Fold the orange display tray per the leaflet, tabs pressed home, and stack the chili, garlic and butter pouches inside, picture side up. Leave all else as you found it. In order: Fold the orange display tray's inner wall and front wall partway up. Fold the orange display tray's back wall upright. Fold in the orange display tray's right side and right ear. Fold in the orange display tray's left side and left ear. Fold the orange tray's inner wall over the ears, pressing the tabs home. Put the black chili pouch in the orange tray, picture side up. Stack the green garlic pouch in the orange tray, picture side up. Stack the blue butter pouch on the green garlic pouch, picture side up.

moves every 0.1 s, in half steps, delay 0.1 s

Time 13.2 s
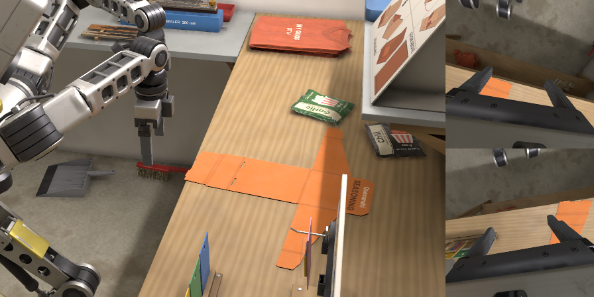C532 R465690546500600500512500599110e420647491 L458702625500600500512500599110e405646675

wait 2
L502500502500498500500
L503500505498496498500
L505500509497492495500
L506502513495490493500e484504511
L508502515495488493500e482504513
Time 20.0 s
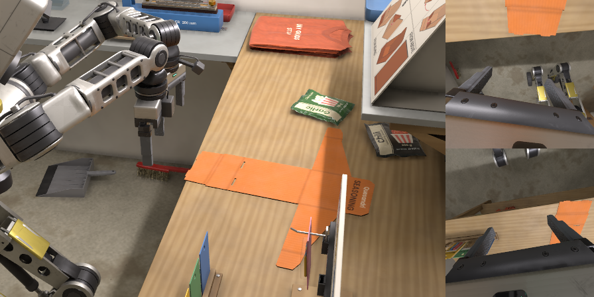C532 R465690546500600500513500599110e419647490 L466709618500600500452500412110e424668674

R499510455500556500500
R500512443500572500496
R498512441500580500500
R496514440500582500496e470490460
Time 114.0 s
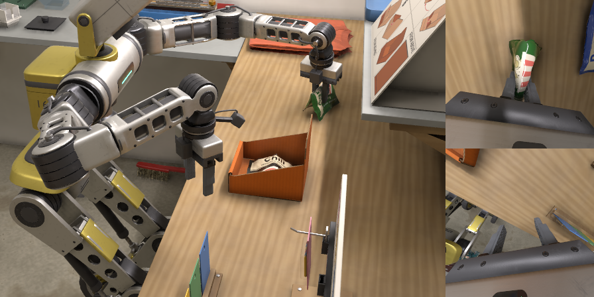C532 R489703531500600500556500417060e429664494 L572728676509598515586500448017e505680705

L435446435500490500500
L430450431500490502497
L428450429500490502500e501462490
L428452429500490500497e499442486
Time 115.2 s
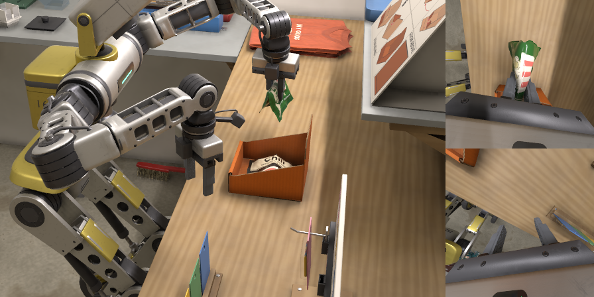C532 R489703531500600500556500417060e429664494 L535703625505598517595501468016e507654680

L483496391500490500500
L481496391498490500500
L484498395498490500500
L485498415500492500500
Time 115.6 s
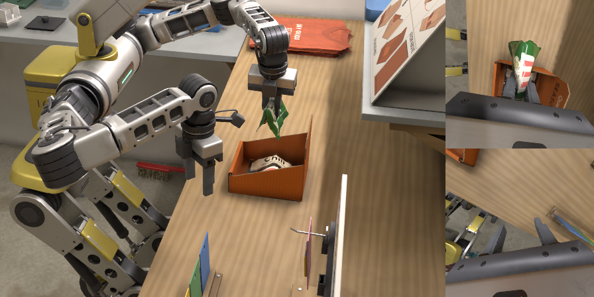C532 R489703531500600500556500417060e429664494 L531702601504598517597501476016e505655657

L489498439500494498500
L496498470
L499500492
hold
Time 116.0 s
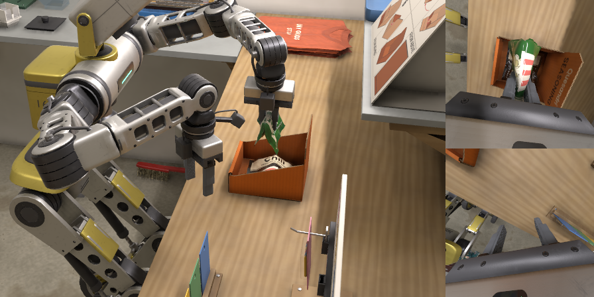C532 R489703531500600500556500417060e429664494 L529702590503598518598500479016e503655648

hold
L500498500
hold
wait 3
L510524499500500500495
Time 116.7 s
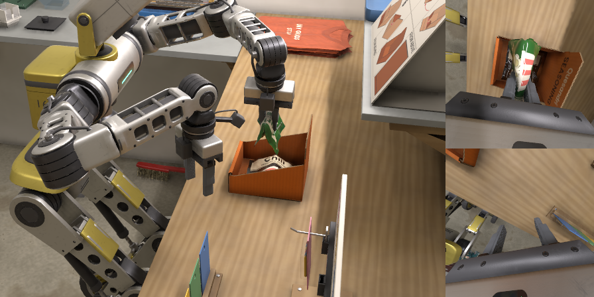C532 R489703531500600500556500417060e429664494 L529702590504598517598500479016e503655648

L518552497
L518564497
L514562499
L506564500
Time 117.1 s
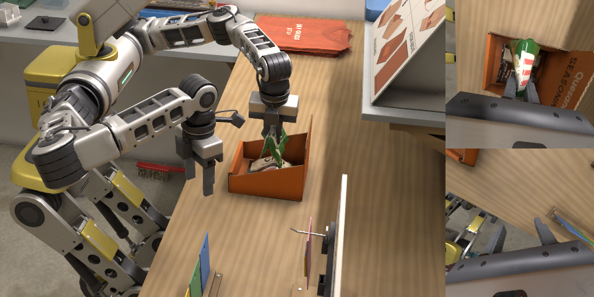C532 R489703531500600500556500417060e429664494 L532715589503598517598500479015e505662647

L502562500500498500514
L500544500
L500524500500500500518
L500512500
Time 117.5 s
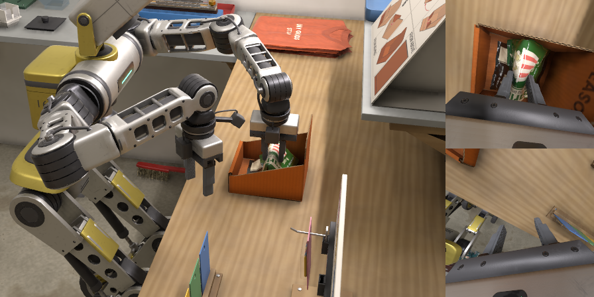C532 R489703531500600500556500417060e429664494 L533725589503598517598500480036e506667647

L498508500500500500511
L500504500
L500502500
hold
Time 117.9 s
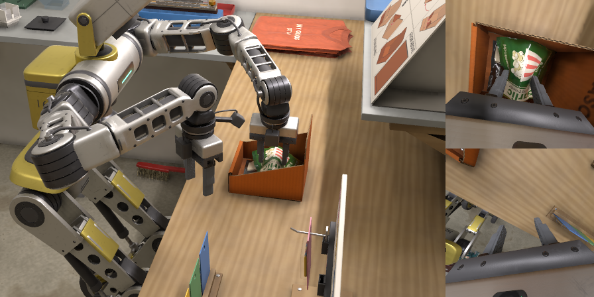C532 R489703531500600500556500417060e429664494 L533726589503598517598500480047e506667647

hold
L500500500
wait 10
L500484500500500500513
L500468500500500500521
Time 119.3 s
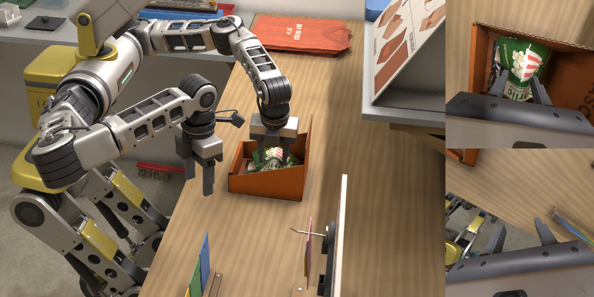C532 R489703531500600500556500417060e429664494 L533725589503598518598500480052e506667647

L496456500
L490450503500500500508
L488446503
L490450507500502500500
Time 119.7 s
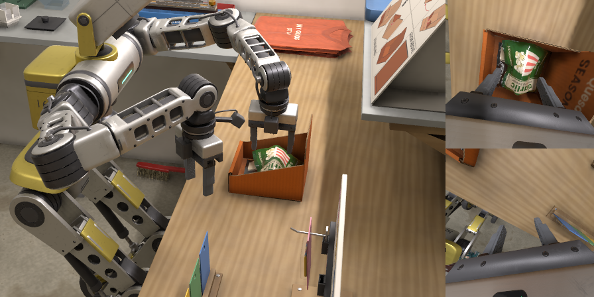C532 R489703531500600500556500417060e429664494 L531714590504598517598500480076e505661648

L500470526504508498500
L508488552508514493500
L517498583511524487500
L522498607515530483500
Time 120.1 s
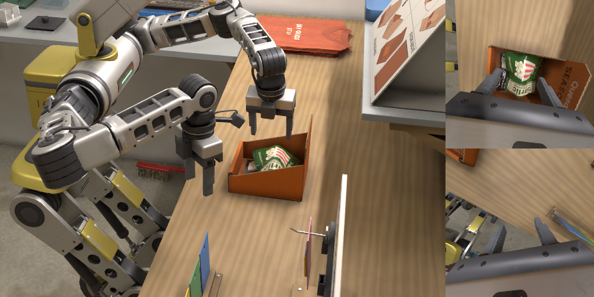C532 R489703531500600500556500417060e429664494 L533710600511597521595496469076e506657658

L525498616517532483500
L529500616517534483500
L533502612517534483500
L541502609517534481494
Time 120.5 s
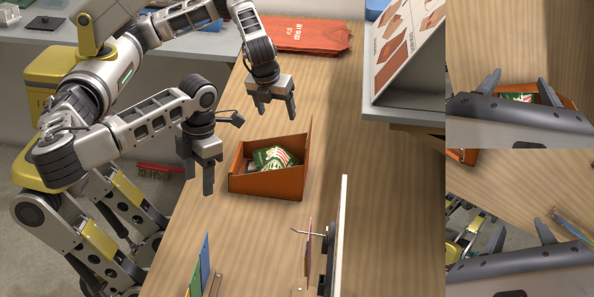C532 R489703531500600500556500417060e429664494 L539710626531591527583489446076e506653681

L550504604518538479500
L560506600520542478493e477502588
L569510593520542478500e472506584
L573510591520542476494
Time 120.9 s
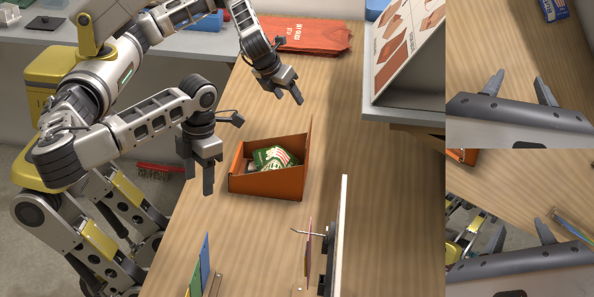C532 R489703531500600500556500417060e429664494 L552711647553580527560486422063e501654701

L575512588520544476500
L577510586520544474494
L577512584522544474500e460532575
L578512580520544476495
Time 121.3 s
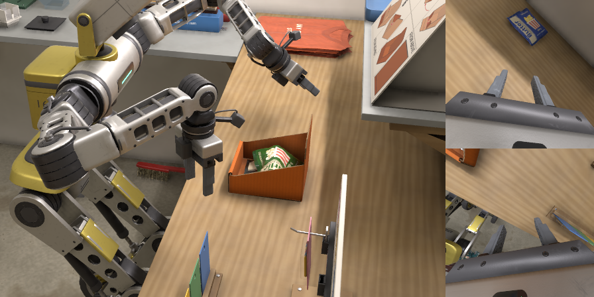C532 R489703531500600500556500417060e429664494 L569714666574565517529492405051e494660718

L584514568518540479500e470548552
L589518557517532481500
L596522543509518487500
L603524530
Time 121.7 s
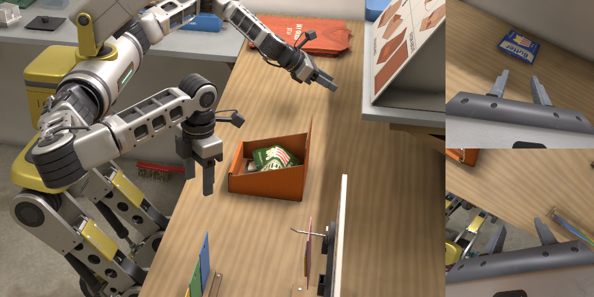C532 R489703531500600500556500417060e429664494 L588718679584554505505501400046e491669724

L608528516
L607528508500500500500e558514425
L590522501e549514428
L566512499e536522445
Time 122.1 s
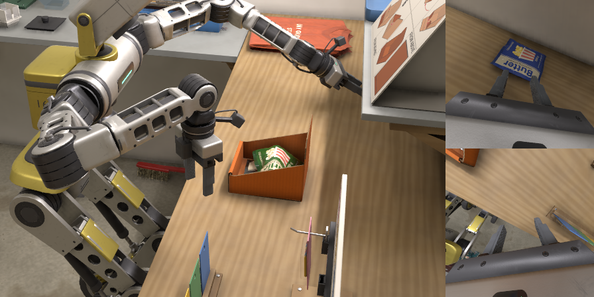C532 R489704531500600500556500417060e429664494 L610724682584554504504502400046e502672711

L534508497
hold
L502498496
hold
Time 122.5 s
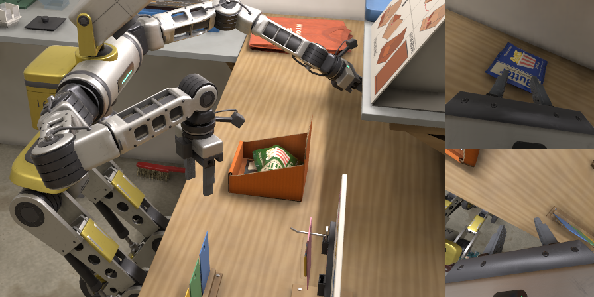C532 R489703531500600500556500417060e429664494 L614725682584553504505501400046e504674707

L506502500
L524516500
L542534499
L542546497
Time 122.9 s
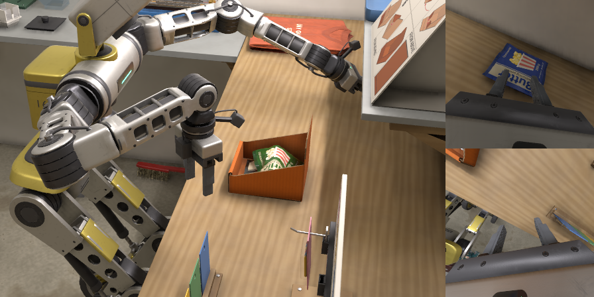C532 R489703531500600500556500417060e429664494 L619728682584554504505501400046e507678701

L528544498
L498528498498500504500
L464512499499500512500
L430508499500500522500
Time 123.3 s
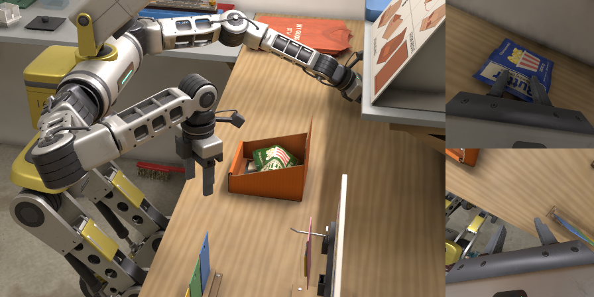C532 R489703531500600500556500417060e429664494 L619734681582556504505500400046e508681699

L406508499498500530500
L396508498499500532500
L395508496499500532500
L395508496498500532500
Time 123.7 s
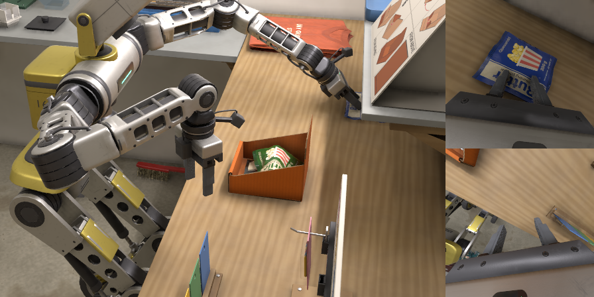C532 R489703531500600500556500417060e429664494 L599734681569572503505500400046e501673713

L397506496498500532500
L415506497500500526500
L438502499500500520500
L466486501
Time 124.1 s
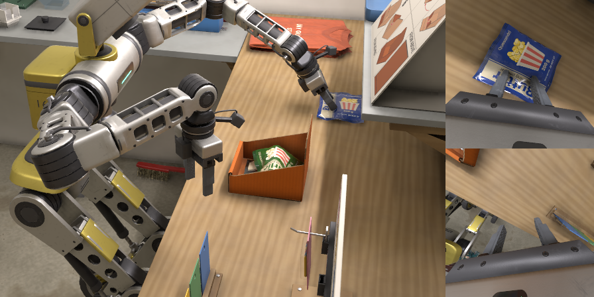C532 R489703531500600500556500417060e429664494 L581734680555583503504500400046e495670720

L486468501501500508521
L496462502501508518500
L496468504502518530540
L494476504503524538528
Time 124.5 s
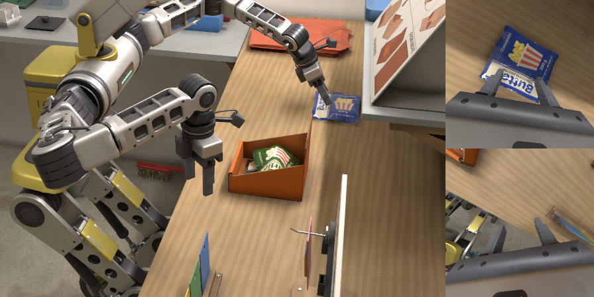C532 R489703531500600500556500417060e429664494 L579728681544590501498502400091e495667719

L492484505503528542517
L492490505503524536500
L494494502502518526500
L496496502501510514500
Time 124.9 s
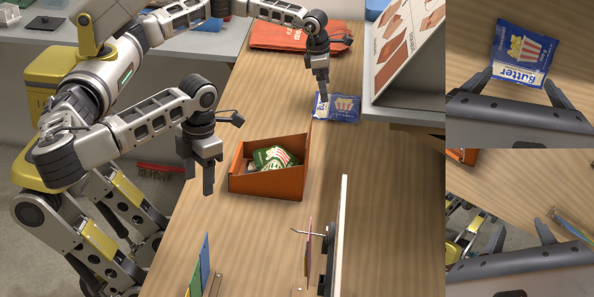C532 R489703531500600500556500417060e429664494 L578725682519598497481501402108e501667711

hold
hold
hold
L508510499
L518518499
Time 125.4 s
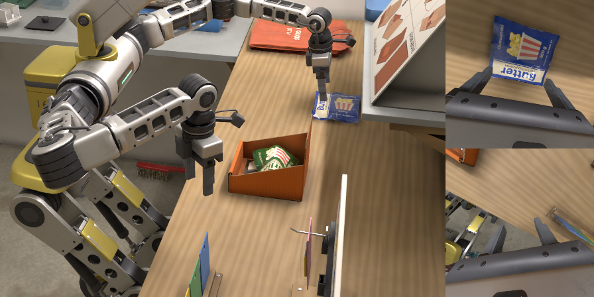C532 R489703531500600500556500417060e429664494 L578725682517599497479500402108e502668710

L528528496500502500500
L536534493
L532540494500502500500
L524542496
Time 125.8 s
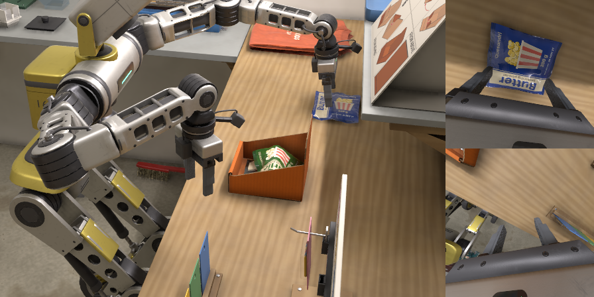C532 R489703531500600500556500417060e429664494 L584732681516599496478500402108e506673702

L514536499
L506530500
L500520502
hold
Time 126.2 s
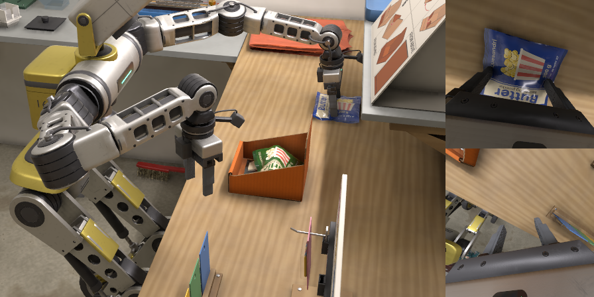C532 R489703531500600500556500417060e429664494 L587738680517599496478500403108e508676699

L500510502502500500490
L500510502502500500490
L500510502502500502490
L498508502502500502490
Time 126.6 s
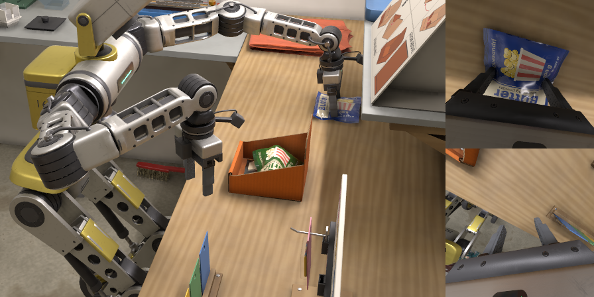C532 R489703531500600500556500417060e429664494 L587738680517598496478500403099e508676699

L498508502502500500490
L498508504502500500490
L498508504502500502490
L498508502502500502490
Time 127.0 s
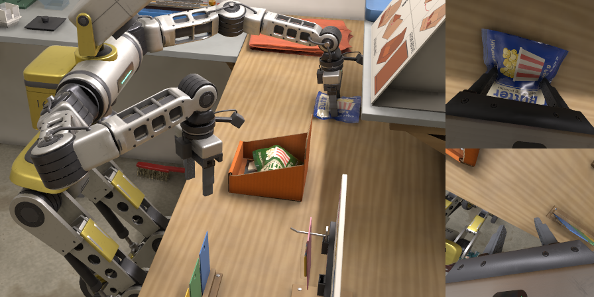C532 R489703531500600500556500417060e429664494 L587738680517598496477500403082e508676699

L498508502500500500490
L500508504500500500490
L500508504502500502490
L498508502502500502490
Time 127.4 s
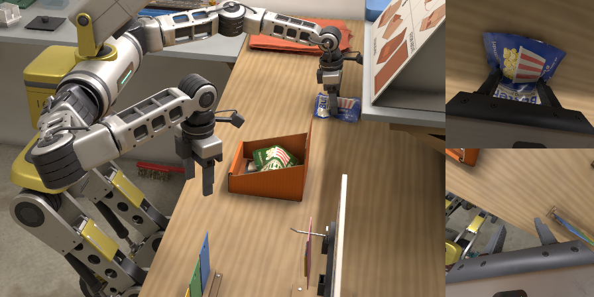C532 R489703531500600500556500417060e429664494 L587738680517598496477500403065e508676699

L498508502502500500490
L498508502502500500490
L498508502500500502490
L498508504500500502490
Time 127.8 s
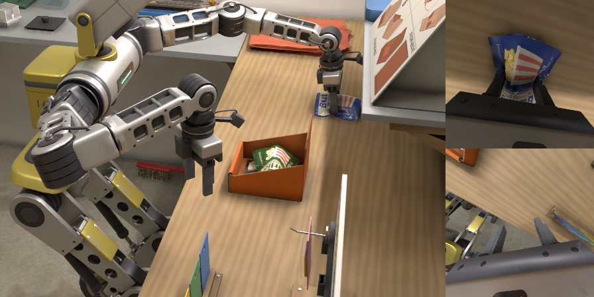C532 R489703531500600500556500417060e429664494 L587738680517598496477500403047e508676699

L500508504502500500490
L500508504502500500490
L498508502502498502490
L498508502502498502490
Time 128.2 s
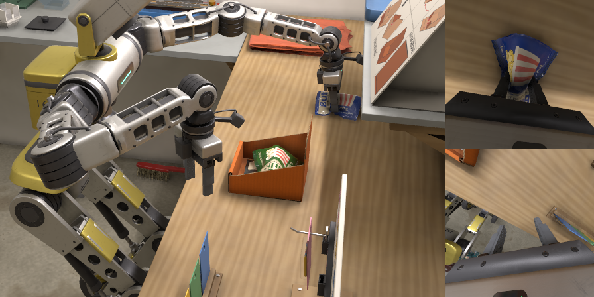C532 R489703531500600500556500417060e429664494 L587738680517598496477500403030e508676699

L498508504502500500490
hold
L498508504500500502496
hold
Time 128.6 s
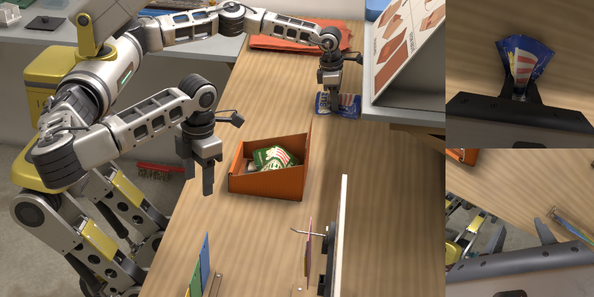C532 R489703531500600500556500417060e429664494 L587738680517598496477500403020e508676699

hold
L498508504502500500500
hold
L500508504502500502496
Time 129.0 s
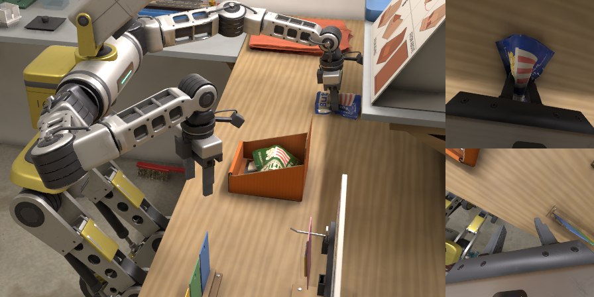C532 R489703531500600500556500417060e429664494 L587738680517598496477500403020e507676700

L500508502502500502509
hold
L498508502
hold
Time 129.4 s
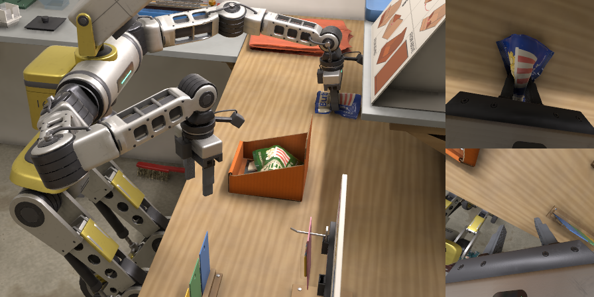C532 R489703531500600500556500417060e429664494 L587738680517598496477500403020e508676699

hold
L500502500500500500500
hold
hold
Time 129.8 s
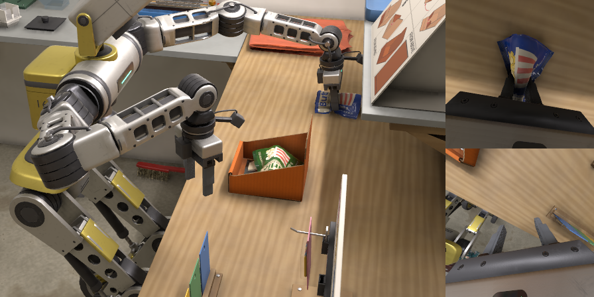C532 R489703531500600500556500417060e429664494 L587738680517598496477500403020e508676699

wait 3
L500502502500500500497
L498496502
L496474500500498502497
L492452495502502502500
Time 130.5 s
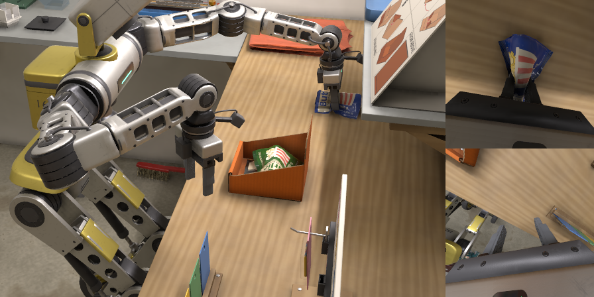C532 R489703531500600500556500417060e429664494 L586737680517598496477500403018e507675700

L470440474500514500497
L444440456500526498500
L425444444500536500497
L419448434500540500500
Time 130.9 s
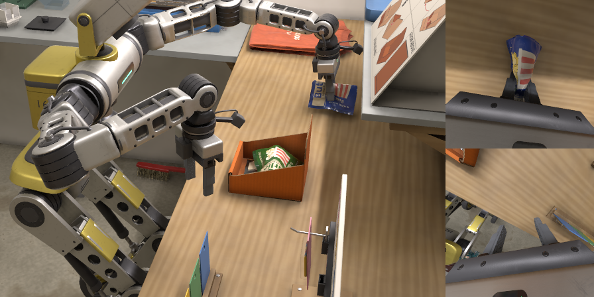C532 R489703531500600500556500417060e429664494 L578725674516598494465500406016e502667708

L414452432500540500497
L412452431498540502500
L412452431498540502497
L414454430498542500500e487474507
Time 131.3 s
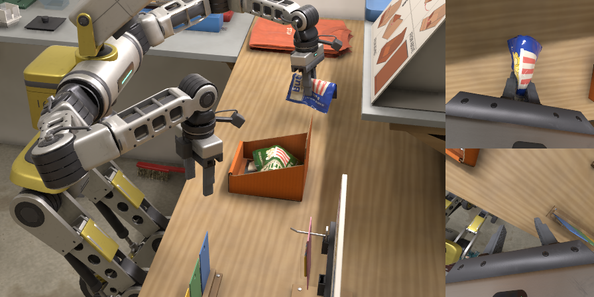C532 R489703531500600500556500417060e429664494 L559714659514599490438500421016e498662713

L418458428500542502500e494472494
L424460422500542502500e503476482
L437468411498544500497e513480465
L448476404498544500500e522482450
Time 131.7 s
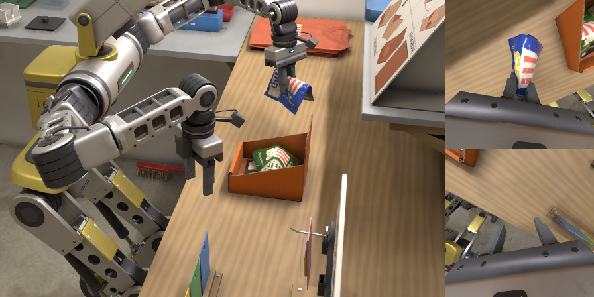C532 R489703531500600500556500417060e429664494 L542706643510599486417501444015e498656710

L464486395500546502500e531486429
L473494388500548502500e534492415
L479496385498548500500e531498409
L479494385498548500500e525500406
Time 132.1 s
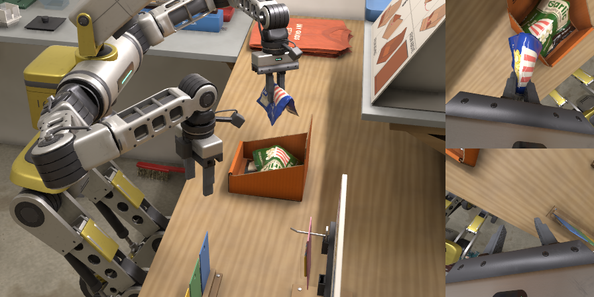C532 R489704531500600500556500417060e429664494 L535703620504599484403500477015e505654692

L479496385498548500500e520502396
L481498387498546500500
L485496409498536498500
L487498437500526498500
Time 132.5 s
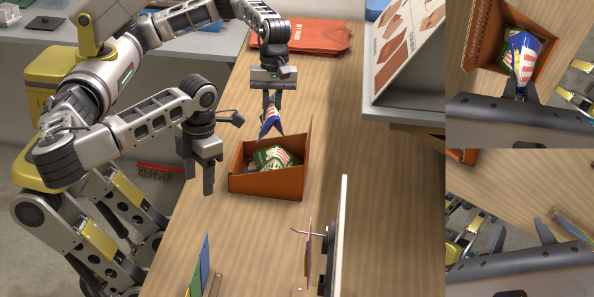C532 R489703531500600500556500417060e429664494 L530703595497599483401499512015e508655670

L494498468500514500500
L499498490
hold
hold
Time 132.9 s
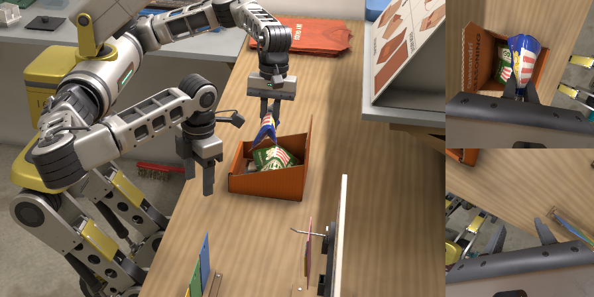C532 R489703531500600500556500417060e429664494 L529703589496599484402499521015e507656666

hold
hold
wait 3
L510528501500500500496
L518560503
